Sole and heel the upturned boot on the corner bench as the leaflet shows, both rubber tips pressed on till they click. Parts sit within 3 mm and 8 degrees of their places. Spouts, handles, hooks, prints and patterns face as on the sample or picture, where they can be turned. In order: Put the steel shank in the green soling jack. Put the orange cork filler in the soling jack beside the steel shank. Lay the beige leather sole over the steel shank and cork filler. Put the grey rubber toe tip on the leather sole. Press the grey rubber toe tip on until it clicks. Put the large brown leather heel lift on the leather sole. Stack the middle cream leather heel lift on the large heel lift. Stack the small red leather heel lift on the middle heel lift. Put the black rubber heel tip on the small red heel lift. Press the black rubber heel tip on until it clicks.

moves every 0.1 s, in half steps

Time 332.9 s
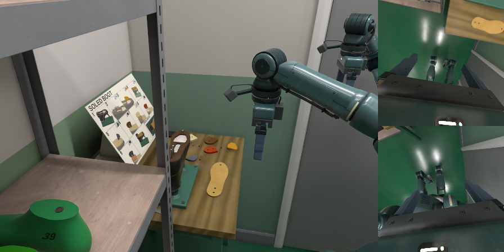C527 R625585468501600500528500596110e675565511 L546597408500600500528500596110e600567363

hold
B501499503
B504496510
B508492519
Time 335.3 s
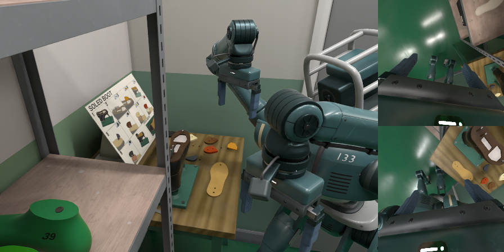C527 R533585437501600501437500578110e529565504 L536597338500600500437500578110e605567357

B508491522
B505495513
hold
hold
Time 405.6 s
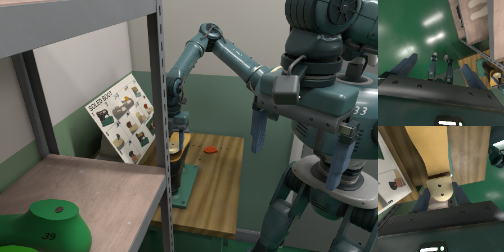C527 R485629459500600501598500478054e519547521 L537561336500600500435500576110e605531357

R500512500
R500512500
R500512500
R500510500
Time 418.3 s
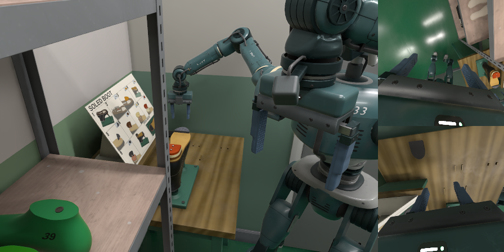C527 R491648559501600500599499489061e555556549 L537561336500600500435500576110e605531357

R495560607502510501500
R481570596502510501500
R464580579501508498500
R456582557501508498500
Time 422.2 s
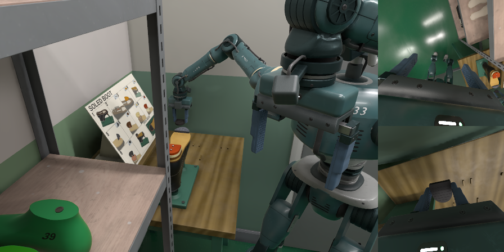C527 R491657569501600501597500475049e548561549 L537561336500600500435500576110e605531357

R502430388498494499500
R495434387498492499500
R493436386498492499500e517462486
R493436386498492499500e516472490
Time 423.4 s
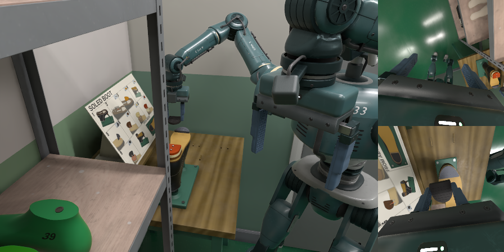C527 R486620495501600501599499486049e546540536 L537561336500600499435500576110e605531357

R496494370498506499500e430494456
R497502371499508502500e429492444
R501508373499508502500e433490434
R500514396497508500500e444492439
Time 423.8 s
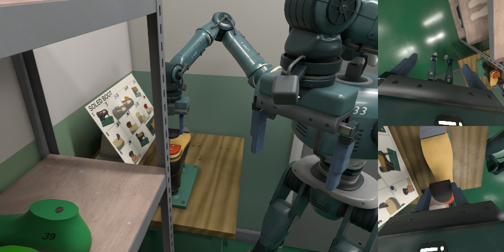C527 R486621469501600502598500481049e531538524 L537561336500600499435500576110e605531357

R498518423
R497522456497504500500
R498524483
R497516497
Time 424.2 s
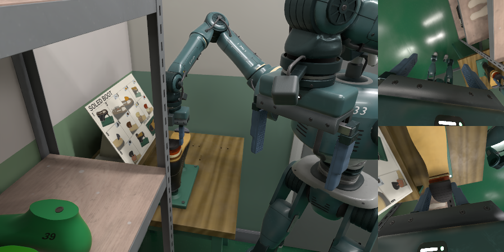C527 R486626461501600501598499478049e524537516 L537561336500600499435500576110e605531357

R499506502
hold
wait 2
R499504502
R499508502
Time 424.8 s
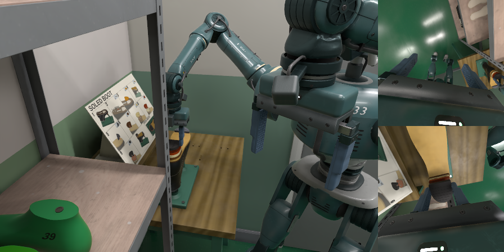C527 R486626461501600501598499478050e524538516 L537561336500600500435500576110e605531357

R500508500
R500508500499500502504
R500508500
R500508500
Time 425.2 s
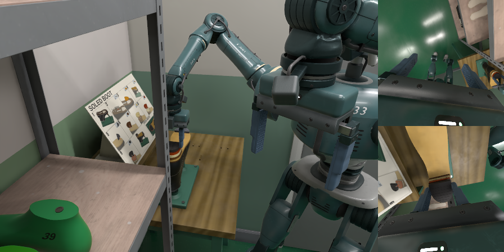C527 R486628461500600500598500478050e523538516 L537561336500600500435500576110e605531357

hold
hold
R500504500
hold
hold
R500500500
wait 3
R500500500500500500510
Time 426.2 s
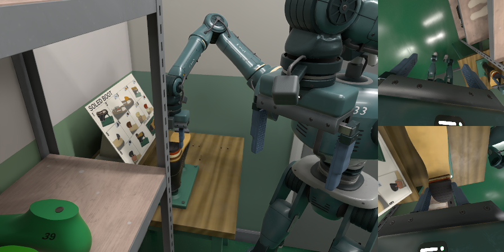C527 R486628461500600500598500478050e523538516 L537561336500600500435500576110e605531357

R500500500500500500509
hold
hold
R500496500
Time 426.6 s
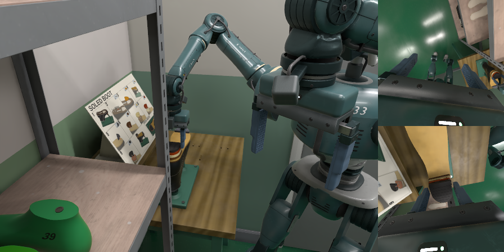C527 R486628461500600500598500478059e523538516 L537561336500600500435500576110e605531357

R500480500
R500470497500500500460
R498478490500500500460
R496496486501500498466
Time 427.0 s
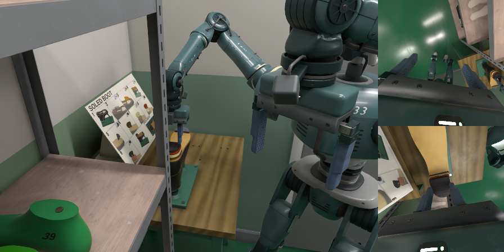C527 R486624460500600500598500478037e524537517 L537561336500600500435500576110e605531357

R496510489
R498512496500500500500
R500512500
R502512501
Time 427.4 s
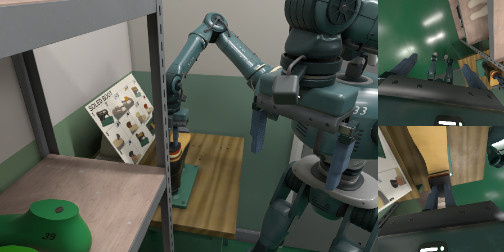C527 R485626459501600501598500478016e523537515 L537561336500600499435500576110e605531357

R500518500
R500522500
R499532502
R500538500
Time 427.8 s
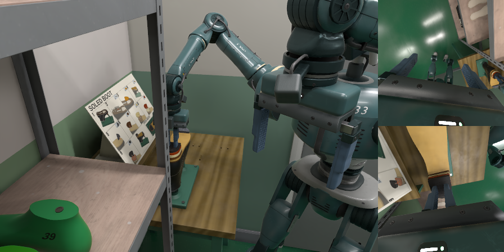C527 R485627459500600501598500478016e522538515 L538561336499600499435500576110e605531357

R500540500
hold
hold
R500520500
R500502500
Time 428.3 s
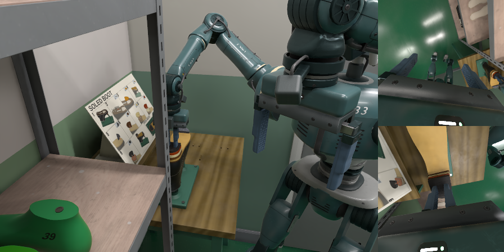C527 R485627459501600501598500478016e522538515 L538561336500600500435500576110e605531357

R500484500
R500466500499500502540
R510442503499500502540
R523430506500500500540
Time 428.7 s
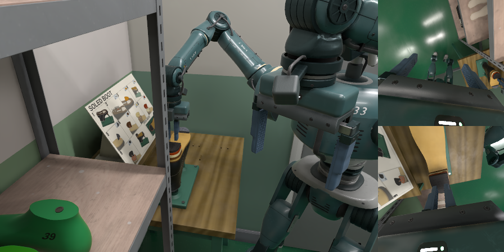C527 R487618459500600500598500478016e525536517 L537561336500600500435500576110e605531357

R545436511500500500540
R563452515500500500540
R560470516501500498540e539496535
R542482512501500498540e520510529
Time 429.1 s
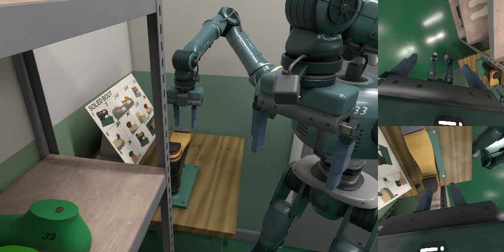C527 R498608462500600500598500478048e535534523 L537561336500600500435500576110e605531357

R522492505501500498536e506514521
R507498501500500500500
hold
hold
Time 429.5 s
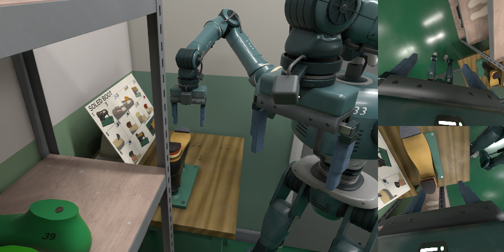C527 R500608462500600500598500478080e536536526 L537561336500600500435500576110e605531357

hold
hold
hold
hold
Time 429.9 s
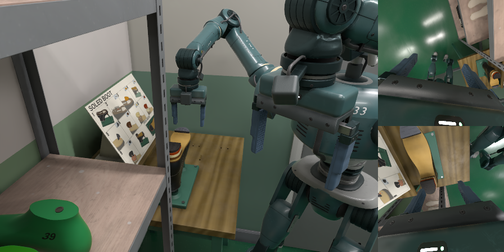C527 R500608462500600500598500478080e536536526 L537561336500600500435500576110e605531357

hold
hold
hold
hold
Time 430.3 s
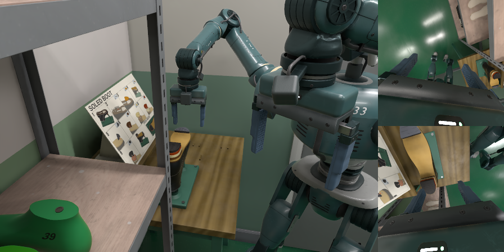C527 R500608462500600500598500478080e536536526 L537561336500600500435500576110e605531357

done
